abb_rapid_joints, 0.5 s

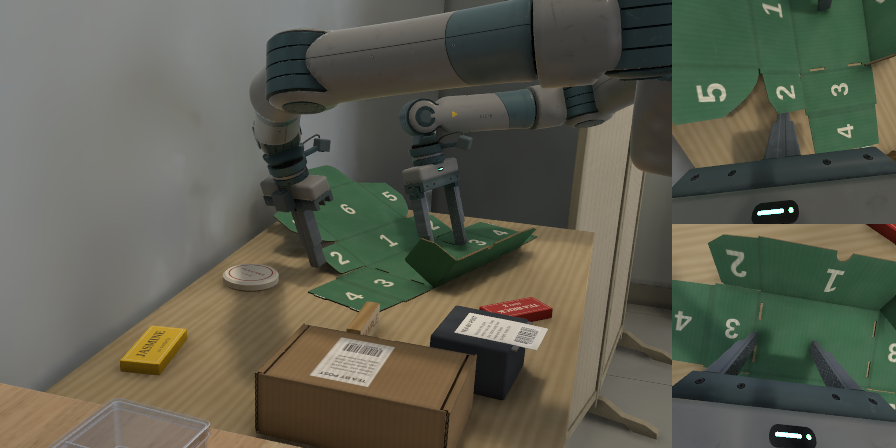R joints 59 26 -75 82 -103 97 -127, 566 -152 18, -31 0 -95, -1 100 0, 99. L joints 80 22 -110 66 -69 60 -54, 677 109 27, -13 -28 -95, -99 2 13, 0. Torso joints 766. Base. Camera -301 1221 573, 61 -73 -31, -76 -65 3
T_ROB_R: MoveAbsJ [59.0,26.2,-75.1,81.8,-103.3,97.1,-127.1], vmax, fine, tool0;
T_ROB_R: g_MoveTo 99.4;
T_ROB_L: MoveAbsJ [79.9,22.3,-109.8,65.9,-69.4,59.8,-54.2], vmax, fine, tool0;
T_ROB_L: g_MoveTo 0.0;
Set_torso [765.7];
Set_base [0.0,0.0,0.0];

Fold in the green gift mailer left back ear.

T_ROB_R: MoveAbsJ [58.6,25.8,-75.6,81.0,-103.8,96.5,-128.1], vmax, fine, tool0;
T_ROB_R: g_MoveTo 99.8;
T_ROB_L: MoveAbsJ [85.2,21.7,-111.5,79.7,-74.6,54.5,-39.2], vmax, fine, tool0;
Set_base [0.0,0.0,-0.1];
